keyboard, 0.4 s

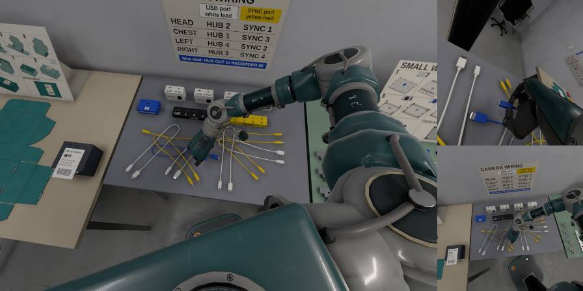R -65 691 266, -16 98 10, -52 0 -85, 2, tips 18 34 106, 19 58 108, 7 45 63, -10 43 56, -22 42 51. Base. Head -18 65. Camera 741, 0 91 41, 100 0 0

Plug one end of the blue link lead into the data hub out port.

> a8 r10 w15 i9 j14 x2
